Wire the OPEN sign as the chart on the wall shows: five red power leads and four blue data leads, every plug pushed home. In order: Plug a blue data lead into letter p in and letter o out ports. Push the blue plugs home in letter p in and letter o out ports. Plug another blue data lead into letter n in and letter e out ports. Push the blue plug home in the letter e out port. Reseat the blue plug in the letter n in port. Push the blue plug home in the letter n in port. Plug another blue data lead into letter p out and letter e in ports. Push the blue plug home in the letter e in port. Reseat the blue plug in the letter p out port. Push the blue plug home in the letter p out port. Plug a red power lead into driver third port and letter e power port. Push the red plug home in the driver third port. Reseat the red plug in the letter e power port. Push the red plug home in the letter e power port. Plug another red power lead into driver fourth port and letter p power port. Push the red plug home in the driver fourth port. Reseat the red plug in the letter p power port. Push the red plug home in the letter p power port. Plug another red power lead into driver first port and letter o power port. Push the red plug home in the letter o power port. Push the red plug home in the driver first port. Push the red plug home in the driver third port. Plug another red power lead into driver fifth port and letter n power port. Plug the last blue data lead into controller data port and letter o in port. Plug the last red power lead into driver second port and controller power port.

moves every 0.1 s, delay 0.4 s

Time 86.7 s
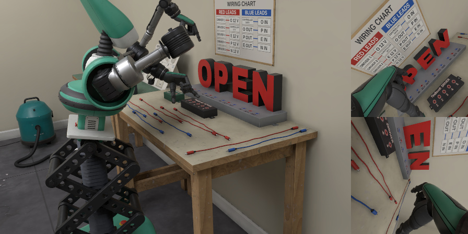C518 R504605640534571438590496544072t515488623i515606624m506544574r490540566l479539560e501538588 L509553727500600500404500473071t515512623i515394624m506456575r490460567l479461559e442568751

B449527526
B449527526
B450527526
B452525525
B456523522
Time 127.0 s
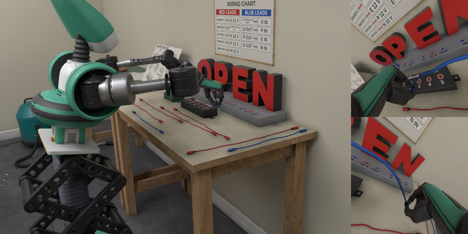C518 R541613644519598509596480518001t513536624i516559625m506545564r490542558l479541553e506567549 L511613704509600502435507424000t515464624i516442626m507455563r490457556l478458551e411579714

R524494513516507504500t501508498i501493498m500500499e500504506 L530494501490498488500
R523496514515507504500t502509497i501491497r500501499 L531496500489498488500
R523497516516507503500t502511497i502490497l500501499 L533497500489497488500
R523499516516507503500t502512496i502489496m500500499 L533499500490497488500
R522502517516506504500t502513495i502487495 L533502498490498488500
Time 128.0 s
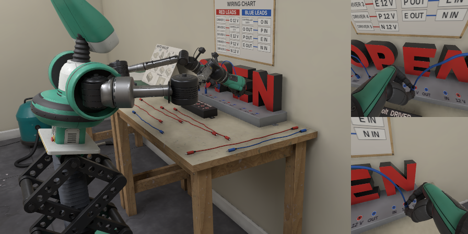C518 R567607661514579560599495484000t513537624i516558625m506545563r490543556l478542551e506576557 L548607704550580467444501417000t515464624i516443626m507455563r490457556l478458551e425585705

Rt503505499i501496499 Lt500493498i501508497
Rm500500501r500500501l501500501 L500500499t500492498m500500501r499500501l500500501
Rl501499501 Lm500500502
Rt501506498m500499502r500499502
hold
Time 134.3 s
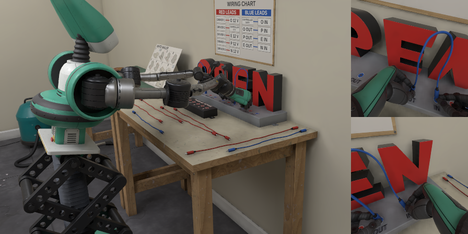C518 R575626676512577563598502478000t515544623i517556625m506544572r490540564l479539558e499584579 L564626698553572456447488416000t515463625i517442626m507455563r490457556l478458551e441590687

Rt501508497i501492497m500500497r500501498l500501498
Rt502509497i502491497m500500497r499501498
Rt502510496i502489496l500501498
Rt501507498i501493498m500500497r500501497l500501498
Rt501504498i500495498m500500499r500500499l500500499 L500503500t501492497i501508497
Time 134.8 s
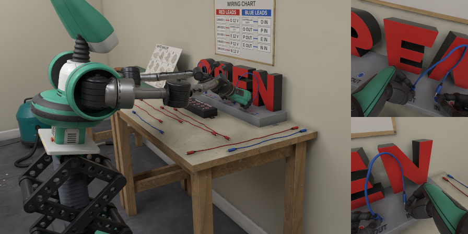C518 R575626676512577563598502478000t515544624i516555625m506544567r490541560l479540554e499584579 L564626698553572456447488416000t515463625i517442626m507455563r490457556l478458551e440590688

R500500500t501496499i500501499m500500502r500500502l501499502 L500501500t500499500i500501500
Rt500488500i499507500m500499504r500498507l501497504 L499500499t500501500i500499500
R500499500t500486501i499509501m500499508r500499505l500499505 Lt500501500i500498500
R499497500i499508501l500499503 L500498500501500499500t500502500i500498500
R499493500502500499500m500500505r500500502l500500502 L500494499503500497500t500503500i500498500e496498507
R500490500505500498500r500500502l501500502 L500491499505500495500t500506499i499495499m500502503r500502503l501501503
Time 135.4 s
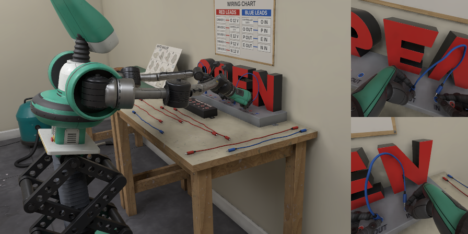C518 R575626676512577563598502478000t515543623i516555625m507544564r490542558l478541552e499584579 L564626698553572456447488416001t515464625i517442626m507455563r490457556l478458551e440590688

R500488500506500497500m500500502r500500502 L500490499505500494500t500504500i499497499m500503505r500501503l500501503
R499490500504500498500r500500502l500500502 L500492498504501495500t500502500m500501507r500502507l501502506
R500495500502500499500 L499495499502500497500l500501504
R500498500t500501500l500500501 Li499501500m500500504r500500504l500500503
Lm499500502r500500502l500500502
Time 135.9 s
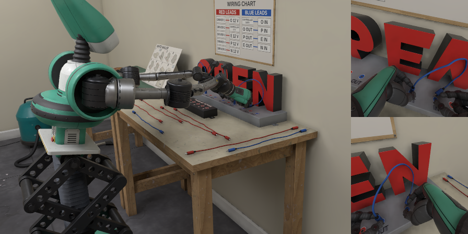C518 R575623676513574566598501478009t515530624i515564625m507543573r490540564l478539558e500584577 L564624698556572459447494416006t515468625i517438626m507456564r490457557l478459551e439590690

Lm499500502r500500502
Lm500500502
Lm500500502l501500501
Lm500499502r500501501
hold
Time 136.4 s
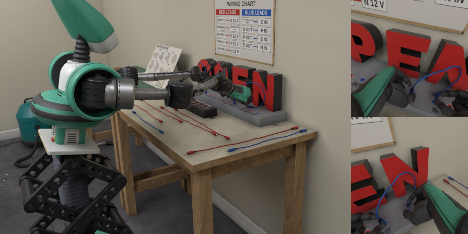C518 R575620676515571569598500479009t515530624i515564625m507543574r490540566l478539560e501584575 L564622698559571462447499415008t515470625i515436626m507457571r490459564l478460557e437590692

Ll500501501
hold
hold
hold
hold
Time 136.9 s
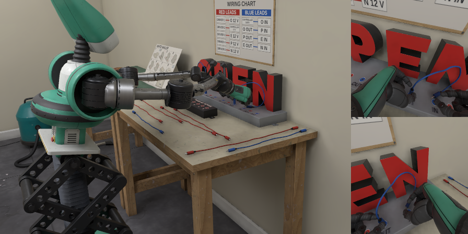C518 R575620676515571569598500479009t515530624i515564625m507543574r490540566l479539560e501584575 L564622697559571462447499415008t515470625i515437626m506457574r490460566l479460559e437590692

hold
hold
L502500499501501500500t500497500i500503500
L503500498t500494500i501507500
R500499500 Lt500494500
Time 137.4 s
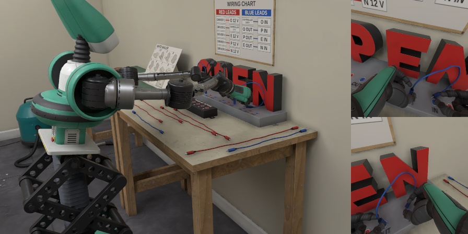C518 R575620676515571569598500479009t515530624i515564625m507543574r490540566l479539560e501584575 L564622697559571462447499415008t515470625i515437626m506456574r490460566l478461560e437590692

L500499500500500499500t500494500i501507500
Lt500495500i501506500
Lt500497499i501504499
Lt500493497i501508496m500500498r500499498l501499499
Lt500492496i501508496m500500497r500500497l501500497
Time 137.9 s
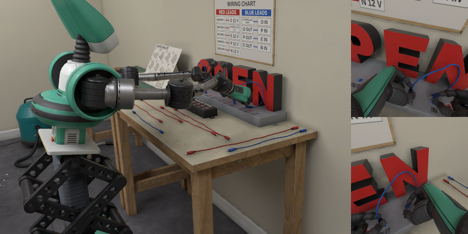C518 R575620676515571568598500479009t515530624i515564625m507543574r490540566l479539560e501584575 L565622697559571462446500416001t515465625i516442626m506456574r490460566l478461560e438590691

Lt500490497i501509497m500500497r500500497
Lt501491498m500500497r500500497l501500497
Lm500500497r500500497l501500497
Lm500500497r500500497
Lm500500497r500500497l500500498
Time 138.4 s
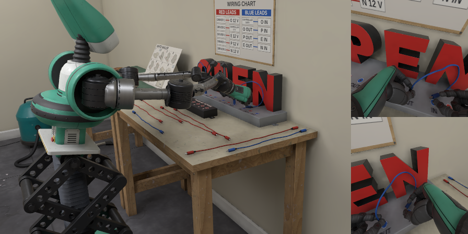C518 R575620676515571569598500479009t515530624i515564625m507543574r490540566l479539560e501584575 L565622697560571462446500416000t515463624i516446625m506456573r490460565l479461558e437590692

hold
L500501500m500500497r500499498l500499498
hold
hold
L500502500t501489496i502512496m500499498r499499499l500499499
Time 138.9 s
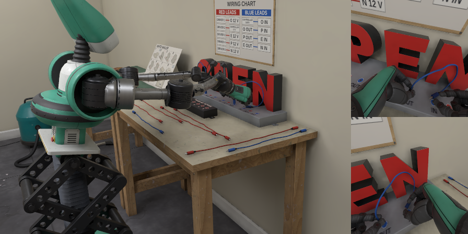C518 R575620676515571569598500479009t515530624i515564625m507543574r490540566l479539560e501584575 L565622697560571462446500416000t515462624i516446626m506456567r490460560l479461554e437590692

L500504500t501487496i502513495r499499498
L500506500t501486495i503515494m500499498
L500508500t501484494i503516493r500499499l500499499
L501511501t501482493i503517493r500498499
L501512501
L500514501
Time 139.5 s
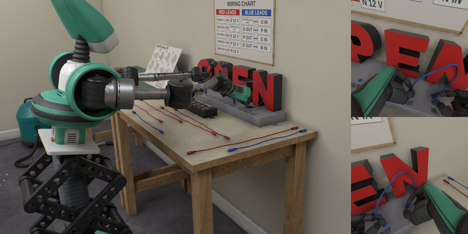C518 R575620676515571569598500479009t515530624i515564625m507543574r490540566l479539560e501584575 L565622697560570462446501416000t516462624i516447626m506455564r490459557l479459552e437590692

L500515501
L500515502
L500512501
hold
hold
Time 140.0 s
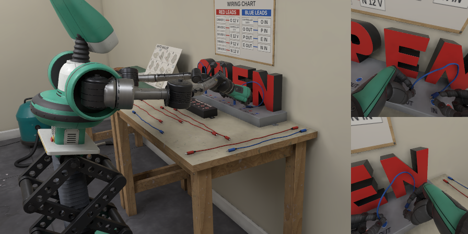C518 R575620676515571569598500479009t515530624i515564625m507543574r490540566l479539560e501584575 L565624697560570462446501416000t517461624i518447626m506455563r490457556l478458551e438591691

R501500501t500498500i499502500 L500506500t499485495i501514494m500500501
R500498500 L500501500t498495497i500504497m500501505r500502504l501502502
Re502495497 L501500500t498506500i499492500m500502506r500503508l500501504
R500498499i500501500 L499500500t499510500i499488500m500501509r500502506l501502505
R499495495 L495497503t499511501i498487501l500501504
R497492489 L491492506m500500505r500500502l500500502
R496487484 L486486508t500502500i500498500r500500502l500500502
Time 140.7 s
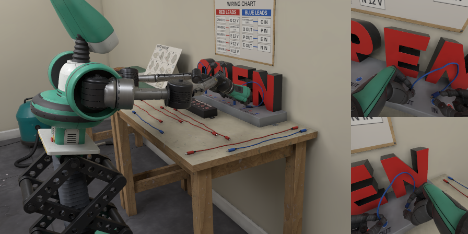C518 R574620676515571568598500478011t515529624i515566625m507543574r490540566l479539560e501583574 L566624697560570462446500416000t516462624i516446625m506456566r490458558l479459552e438591691

R496483480 L483482509i500501500r500500502e483494519
R496478480 L482478510r500500502l500500502
R496476483 L484476509
R498484489500500500500 L490483506
R499492495 L496492503l501500501
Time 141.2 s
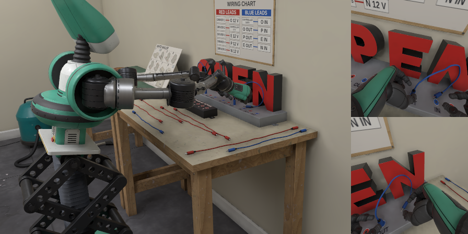C518 R574616672515571568598500478011t515529624i515566625m507543574r490540566l479539560e503581568 L562621699560571462446500416012t515473625i515434626m506457574r490460564l478460557e434591695

hold
hold
L500499500
hold
hold
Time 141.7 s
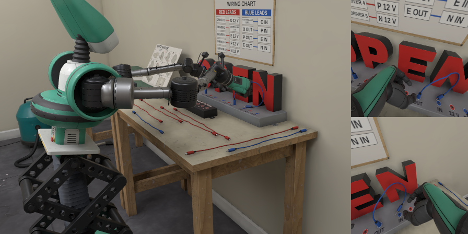C518 R572607664515571569598500478011t515529624i515566625m507543574r490540566l479539560e505578559 L555611703560571462446500416011t515472624i515435626m506457575r490460566l478460559e428588702

hold
R497499490
R494498479
R490496469e502497464
R484494464e500496459
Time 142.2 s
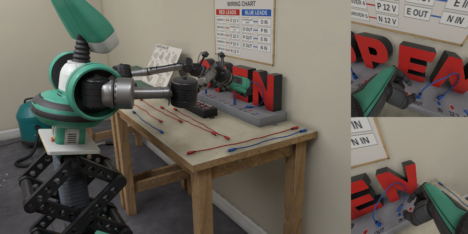C518 R572607664515571569598500478011t515529624i515566625m507543574r490540566l479539560e505578559 L555611703560571462446500416011t515472624i515435626m506457575r490460566l479460559e428588702

R477490466e498495460
R473486473e497494467
R475486483
R481489490
R489493494
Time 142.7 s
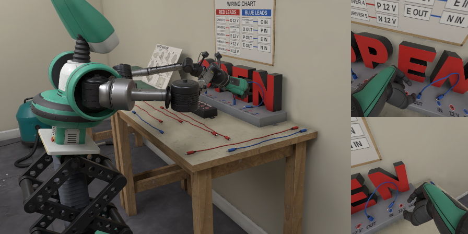C518 R566605651516571569598500478011t515529624i515566625m507543574r490540566l479539560e506577545 L556611703560571462446500416011t515472624i515435626m506457575r490460566l479460559e428588702

R494497496
hold
hold
hold
B501504500
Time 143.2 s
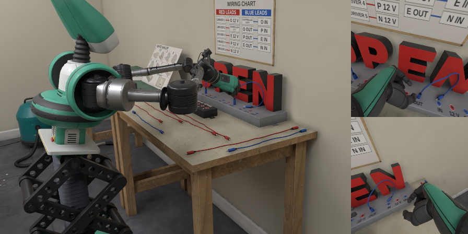C518 R555600643515571568598500478011t515529624i515566625m507543574r490540566l479539560e504575533 L555611703560571462446500416011t515472624i515435626m506457575r490460566l479460559e428588702

B504515500
R499499501 B508530499
B511542499
B513548500
B513546500
B510538499
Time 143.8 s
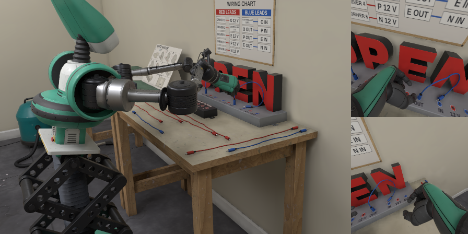C518 R555600644515571569598500478011t515529624i515566625m507543574r490540566l479539560e504575536 L555611705560571462446501416011t515472624i515435626m506457575r490460566l479460559e428588705

R502500496501500500500 B506524499
R501499495 B503510499
hold
hold
hold
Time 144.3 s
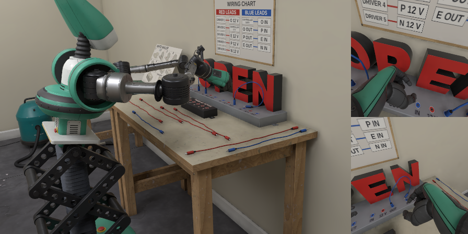C518 R549600670515572568598500478011t515529624i515566625m507543574r490540566l479539560e498575559 L550612730560570461446500416011t515472624i515435626m506457575r490460566l479460559e423588728

hold
hold
hold
hold
hold
